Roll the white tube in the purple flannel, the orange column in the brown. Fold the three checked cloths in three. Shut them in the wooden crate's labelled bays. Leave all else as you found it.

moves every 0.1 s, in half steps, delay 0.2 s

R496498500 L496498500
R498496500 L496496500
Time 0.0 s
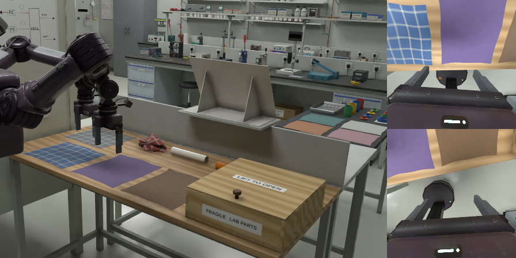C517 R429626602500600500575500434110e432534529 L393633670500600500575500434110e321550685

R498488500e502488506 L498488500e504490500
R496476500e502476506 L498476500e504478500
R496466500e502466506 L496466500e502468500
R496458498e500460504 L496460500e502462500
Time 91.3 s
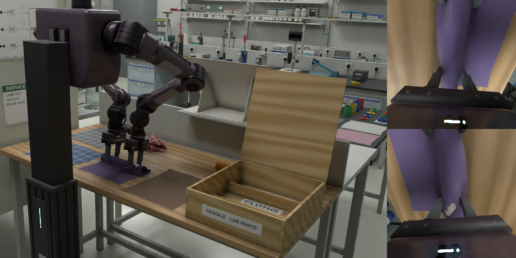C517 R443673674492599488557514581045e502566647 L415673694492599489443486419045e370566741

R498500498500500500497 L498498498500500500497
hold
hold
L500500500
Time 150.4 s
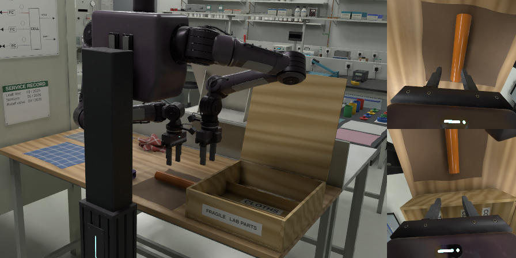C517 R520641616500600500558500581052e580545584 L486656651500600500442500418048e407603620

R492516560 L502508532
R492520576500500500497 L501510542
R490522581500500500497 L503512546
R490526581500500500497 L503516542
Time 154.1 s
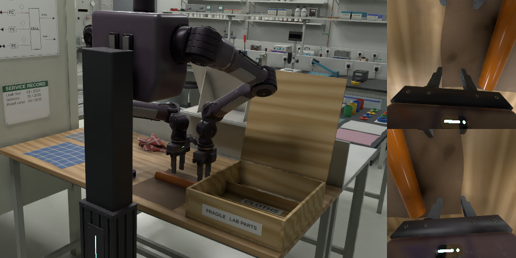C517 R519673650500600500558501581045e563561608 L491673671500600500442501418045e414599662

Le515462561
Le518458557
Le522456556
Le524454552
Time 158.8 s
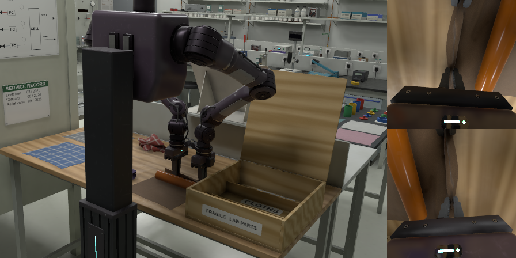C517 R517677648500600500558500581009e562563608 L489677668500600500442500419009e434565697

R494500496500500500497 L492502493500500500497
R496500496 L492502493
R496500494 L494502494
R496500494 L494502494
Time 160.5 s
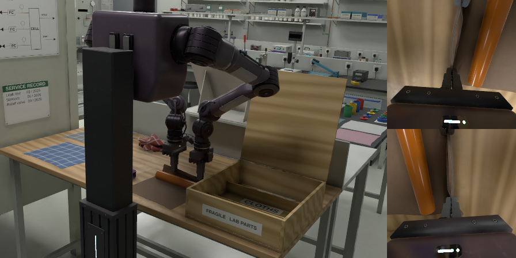C517 R515670645501600501558499581002e565560607 L487670666501600501442502419002e431563698

R489476483508500495500 L489476483508500495500
R487480481511502493500 L487480481511500493500e496494504
R485482481511500491500 L485482481511500491500e498494502
R486486479513500491500 L485484481513500491500
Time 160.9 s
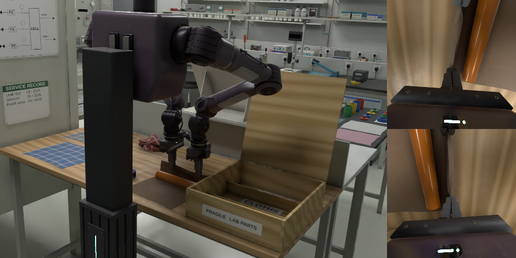C517 R513665641505600507558491581002e566558605 L485665662505600507442509419002e429561700

R486488479515500489500 L484488479515500491500
R484492477515500489500 L484492477517500489500
R484496477517500487500 L484496477517500487500
R486500479519500485500 L486500479519500487500
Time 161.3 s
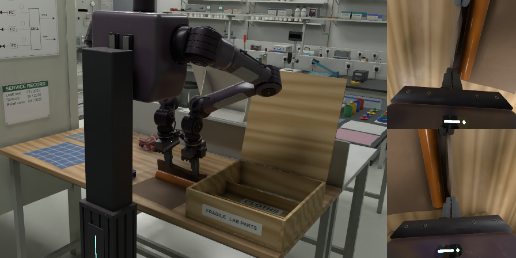C517 R509662637512598517557479580002e566559605 L481662658512598517443521420002e429561700

R485502481519500487500 L486502479519500487500
R487504481519500487500 L487504481519500485500
R487506483519500485500e475530508 L487506483519500485500
R489508485519500485500 L489508485519500487500
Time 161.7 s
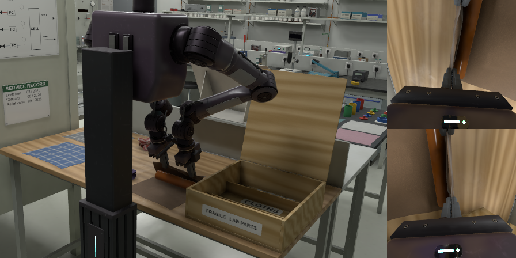C517 R506662633521593531554463575002e563565606 L478662654522593530446537424002e430566697

R491510485519500485500 L491510485519500487500
R491512485519500487500 L491512485519500485500
R489512485519500487500 L491512485519500487500
R491510487517500487500 L491510487517500489500
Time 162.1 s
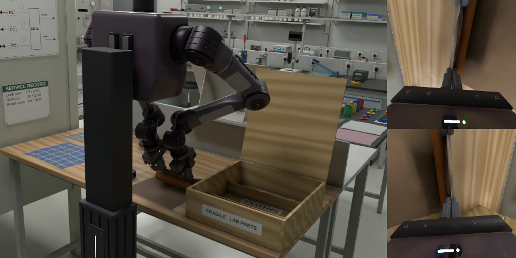C517 R504664630531585543549447569002e557572606 L476664651531585543451553431002e434570694

R491508489515500489500 L493510489515500489500
R493506491511500493500 L495506492511500493500
R496504496506500496500 L496502494506500496500
L496502496502500498500
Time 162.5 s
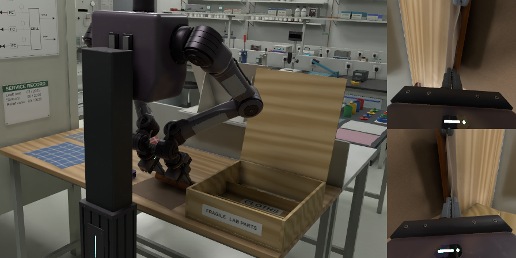C517 R502666627538576553544435562002e551579605 L475667648538576553456565438002e440575688

hold
hold
hold
hold
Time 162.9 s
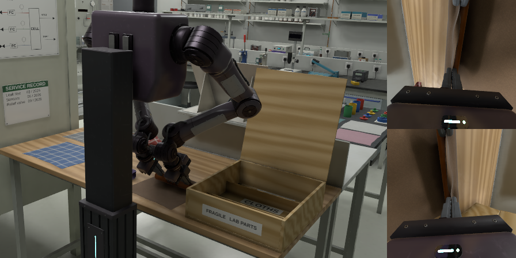C517 R502667627539575554543433561002e550579606 L474667648539574554457567439002e441576687

hold
R498500498
hold
R498500498
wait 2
R498500496502500498500
R496500494 L496500496502500498500
R495502492504500498500 L495502492504500496500
R493502489504500496500 L493502489506500496500
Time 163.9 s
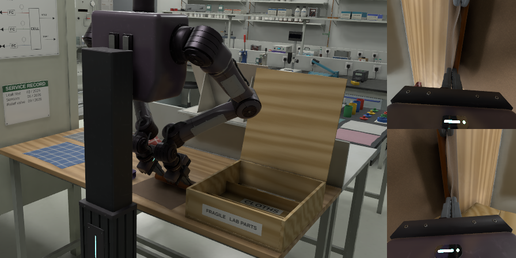C517 R502667627539574555543433560002e549580605 L474667648539574554457567439002e441576687

R491504489504500496500 L493504487
R493506489504500496500 L493506489504500498500
R494506494 L494506494
R496504496 L496504496
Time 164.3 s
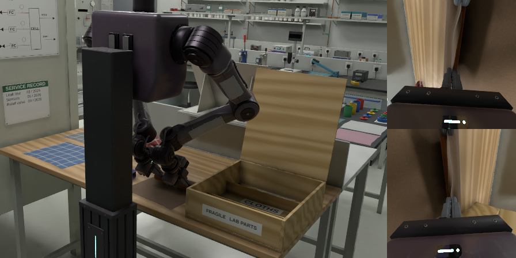C517 R501668625540572556542431559002e547582604 L473668646540572557458569441002e441578684

L498502496500500498500
L498500498
R498498498
hold
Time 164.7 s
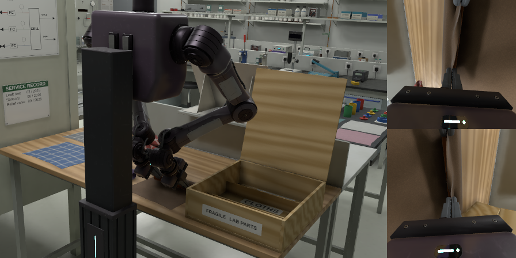C517 R500669624541571557541430558002e546583605 L472669645541571557459571442002e442579683

hold
hold
R500500498500500500510 L498498498500500500510
R498498498500500500507 L498498498500500502507
R498496498500500500516 L498498498498500502516
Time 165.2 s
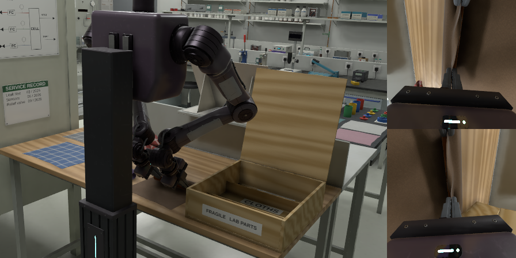C517 R500669624541571557541430558002e546583604 L472669645541571557459571442002e442579683

R498496496 L498496496
R498494496498500502525 L498494496498500500516
R496494496494500506500 L498494496494500504500
R496494498489500507526 L498492498489500507514
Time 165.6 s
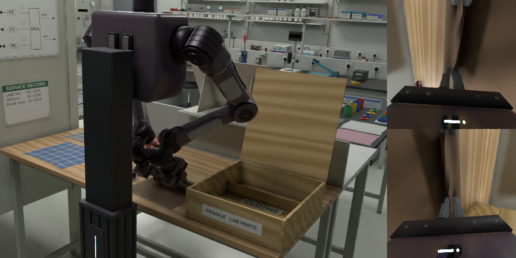C517 R500668624541572557541430558011e546583604 L472668645541572556459570441014e441579683

R498492498487500509500 L496492498489500509500
R498490498487500509509 L496492496487500509509
R498492496487500509500 L498492496487500509500
R498492498487500509504 L500490500487500509504
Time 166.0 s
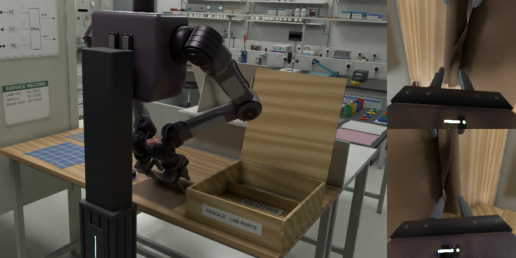C517 R500667624536578551545438564043e550581603 L472667645536578551455563436042e438577687

R500490500483500511500 L500490500483500511500
R502492502481500515504 L502492502481500515505
R504494504479500514500e525468508 L504494504479500516500e461490515
R504492506479500514505 L504494504479500514504
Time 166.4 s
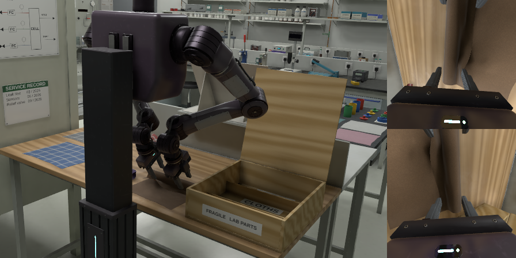C517 R500665623529586541550450571053e555578601 L472665645530586541450550430054e433574691

R504492504479500514500 L504492506479500514500
R504492504479500516504 L504492504479500514504
R504492504479500516500 L504492504479500514500
R502492504479500514503 L504492504479500514503
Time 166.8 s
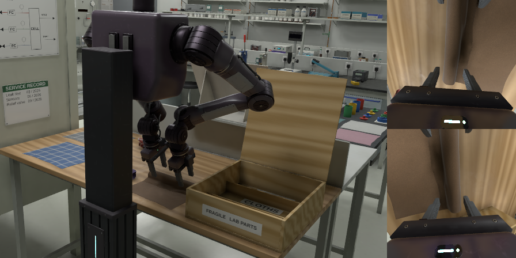C517 R501664625519595526555468577062e560572601 L473664646519595526445532423062e424573694

R504492504481500513500 L504492504481500513500
R504492504485500511500 L502492504485500511500
R502494502489500507500 L502494502489500509500
R500498500494500504500 L500498500494500506500
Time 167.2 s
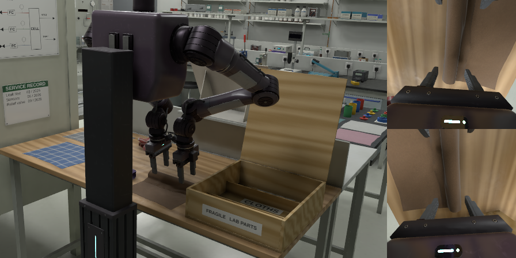C517 R502662626508599512557486581065e564567600 L474662647509599511443514419065e422571695

hold
L498498498
R498498498500500500500
hold
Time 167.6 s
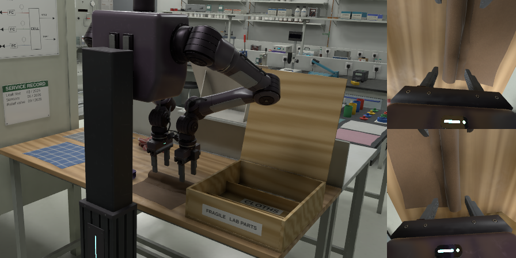C517 R502662627505600507558491581065e565566600 L474662648505600507442509419065e422570696

L500500498
R500502500496500502500 L500502500498500502500
R500502500494500506500 L500502500494500504500
R502504502489500509500 L502504502487500507500
R504508504483500511500 L504508504483500513500
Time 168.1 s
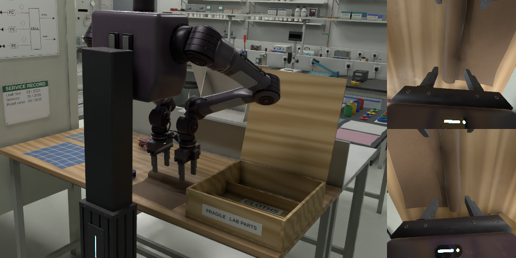C517 R502662627505600506558492581065e565566600 L474662648505600506442508419065e422570696

R505510508479500514500 L506510506479500516500
R505510508475500518500 L506510506477500518500
R506510506475500518500 L504510506475500518500
R504512504475500518500 L504512506475500518500
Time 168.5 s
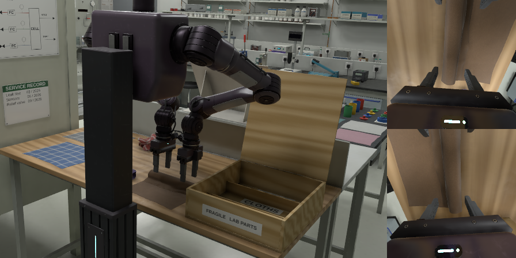C517 R503664628496600494558507581065e566565600 L475664649496600494442492419065e423569696

R502514502473500518500 L502512502475500518500
R498514498473500518497 L498514496473500518497e538498495
R496514496475500518500e476506528 L496516494473500518500e548492496
R496516494477500516500e476502532 L496516496477500516500e549492494
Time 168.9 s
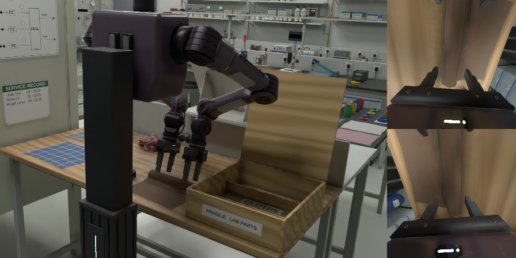C517 R504667630482595474555532577065e563566603 L476667650482595475445469423065e428570695

R496516494487500509500e480504523 L494516494487500509500e535496493
R493518489496500504497e487508507 L495516492e517500493
R493514489 L493514491500500500497e508502495
R494508494500500498497 L495508492
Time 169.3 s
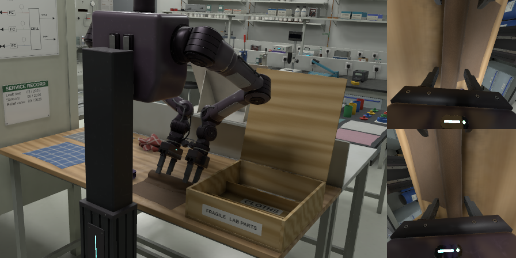C517 R504670629471587459550550571062e559568608 L475670650471587459450450430062e437569694

R498504498 L496504496500500500497
hold
hold
R498502498500500500497 L498502498500500500497
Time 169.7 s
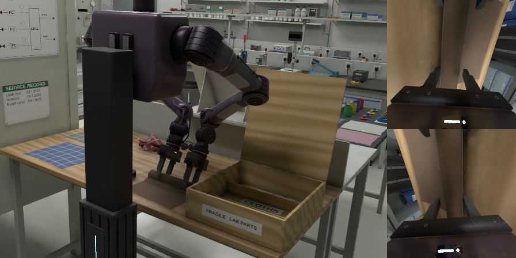C517 R503672628472587459550550571056e557569609 L475672648471587459450450430055e437569693

hold
R498500498500500500497 L498500498500500500497
hold
R500498498500500500497 L498498498500500500497
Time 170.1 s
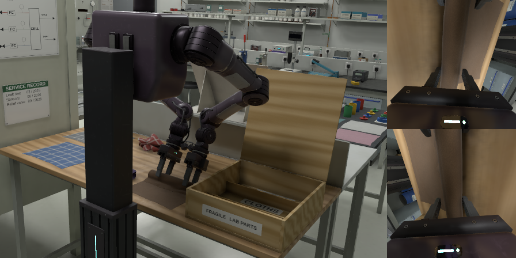C517 R503673628472587459550550571053e557569609 L475673648471587459450450430052e437569693

hold
R498498498500500500497 L498498498500500500497
hold
R498500498500500500497 L498498498500500500497
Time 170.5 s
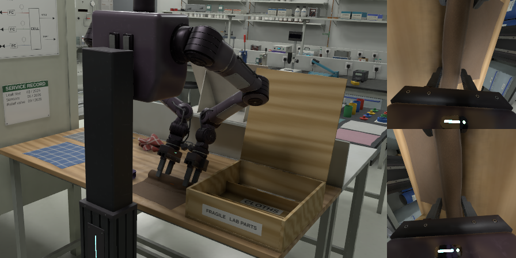C517 R503673628471587459550550571047e557569608 L475673648471587459450450430046e437569693

hold
R500498498500500500497 L498500500500500500497
hold
hold
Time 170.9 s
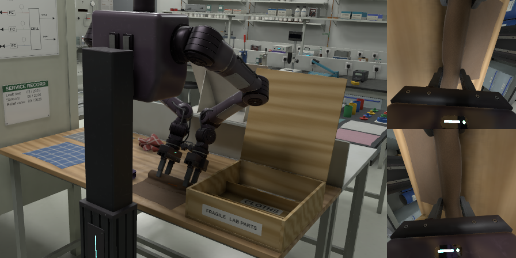C517 R503673628471587459550550570041e557569608 L475673648471587459450450430041e437569693

L500500500502498500496
L500500500502498500508
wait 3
L498500498500500500500
hold
hold
R498498498504500498500 L498500500504500498500
R498498498506500496500 L498500500506500496500
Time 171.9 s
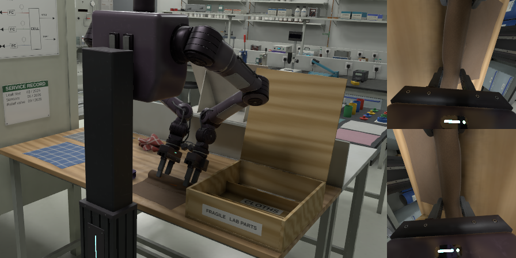C517 R503673628471587459550550570041e557569608 L475673648471586459450450430041e437569693

R498500498511500493500 L500500498513500493500
R498500498517498489500 L500500498517500489500
R500500498521498486500 L498500500521498486500
R500500496523500484500 L500500500523498482500
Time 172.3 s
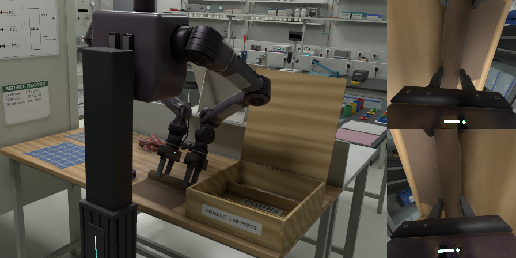C517 R503673628474589463552545572041e559569607 L475673648474589463448455428041e436569694

R498500496523500484500 L498500500525500482500
R498500498525498484500 L498500498525500482500
R498500496525498484500 L498500498525500482500
R498498496523500484500 L500498498525498484500
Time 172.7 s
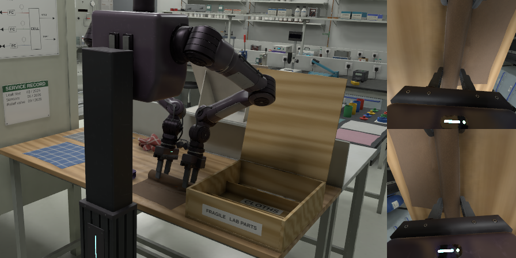C517 R503673628485597479556526578041e562568603 L474673648485597479444474421041e430568696

R498498496523500482500 L498498498523498484500
R498498496525498482500e498502502 L498498498523500482500
R496498498525498484500 L498498498525500482500e500502498
R496498498523500484500 L498498500525500482500
